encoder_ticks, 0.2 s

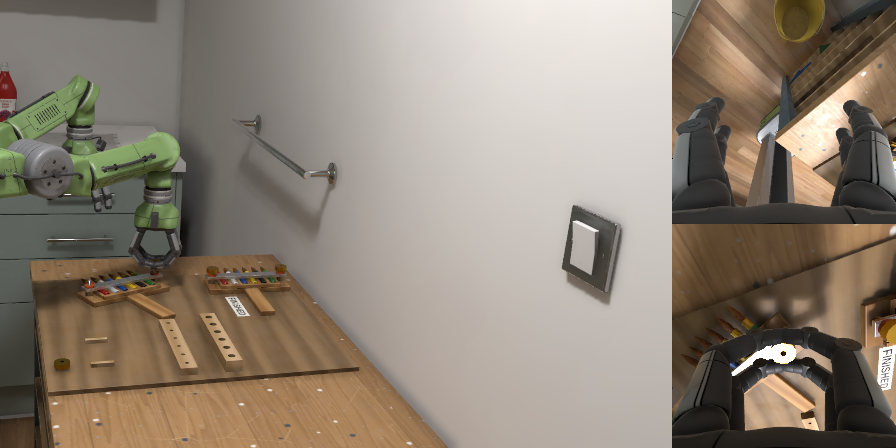R joints -35 37 39 20 141 117 -167, 556 139 55, 0 0 -100, 96 -29 0, 0, tips 18 -4 130, 18 2 131, -18 4 131, -18 -4 131. L joints 35 -18 94 37 120 148 -143, 422 440 125, 0 0 -100, 68 -73 0, 126, tips 18 74 147, 18 -74 147, -18 -74 147, -18 74 147. Torso joints 703. Base. Camera 223 -1660 701, 37 89 -27, 93 -36 9
1646,2465,2487,2275,3651,3374,148,0,18,-4,130,18,2,131,-18,4,131,-18,-4,131,2451,1848,3113,2468,3411,3734,425,126,18,74,147,18,-74,147,-18,-74,147,-18,74,147,703,0,0,2048

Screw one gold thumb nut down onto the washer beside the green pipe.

1645,2466,2479,2278,3656,3366,153,0,18,5,123,18,-11,120,-18,-11,120,-18,11,120,2451,1848,3113,2468,3411,3734,425,126,18,74,147,18,-74,147,-18,-74,147,-18,74,147,703,0,0,2048
